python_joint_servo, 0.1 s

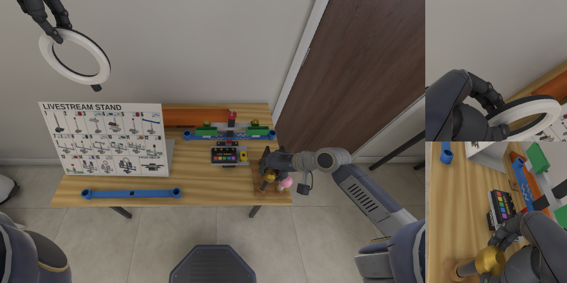R joints 86 49 -107 100 71 -55 -43, 402 -212 158, 0 1 -100, 57 82 0, 34, tips 15 20 124, 24 69 126, 6 69 126, -10 43 56, -22 42 51. L joints 55 98 -52 71 74 -92 14, 577 362 578, 0 0 -100, -100 -1 0, 16, tips 15 -30 125, 24 -60 125, 6 -61 125, -10 -43 56, -22 -42 51. Torso joints 713. Base. Head 0 55. Camera 106 0 803, 57 0 -82, 0 -100 0
right.servo_j([1.510, 0.856, -1.859, 1.745, 1.243, -0.954, -0.743])
right.gripper.move(0.034)
right.move_thumb(0.015, 0.020, 0.124)
right.move_index(0.024, 0.069, 0.126)
right.move_middle(0.006, 0.069, 0.126)
right.move_ring(-0.010, 0.043, 0.056)
right.move_little(-0.022, 0.042, 0.051)
left.servo_j([0.955, 1.702, -0.916, 1.239, 1.294, -1.605, 0.238])
left.gripper.move(0.016)
left.move_thumb(0.015, -0.030, 0.125)
left.move_index(0.024, -0.060, 0.125)
left.move_middle(0.006, -0.061, 0.125)
left.move_ring(-0.010, -0.043, 0.056)
left.move_little(-0.022, -0.042, 0.051)
torso.move(0.713)
base.move(0.000, 0.000, 0.000)
head.move(-0.001, 0.963)

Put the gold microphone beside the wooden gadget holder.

right.servo_j([1.504, 0.851, -1.866, 1.743, 1.222, -0.947, -0.733])
right.gripper.move(0.019)
right.move_thumb(0.017, 0.038, 0.121)
right.move_index(0.022, 0.059, 0.123)
right.move_middle(0.006, 0.061, 0.123)
right.move_little(-0.021, 0.042, 0.051)
left.gripper.move(0.001)
left.move_thumb(0.020, -0.059, 0.114)
left.move_index(0.021, -0.043, 0.118)
left.move_middle(0.005, -0.051, 0.121)
left.move_little(-0.021, -0.042, 0.051)
